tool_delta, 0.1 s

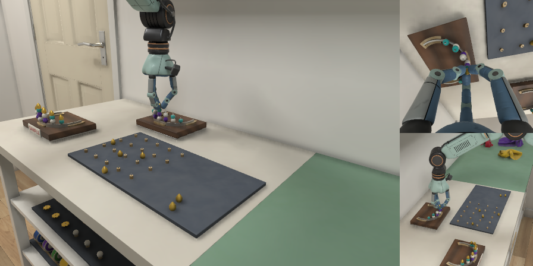R -113 217 820, 1 100 1, -99 1 -12, 5, tips 0 -9 145, 10 6 145, -9 5 145. Base. Camera 303, 1 35 94, 100 -4 0

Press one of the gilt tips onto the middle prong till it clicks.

R500500507500500500501t500517490i477487484m521489486 B500500500
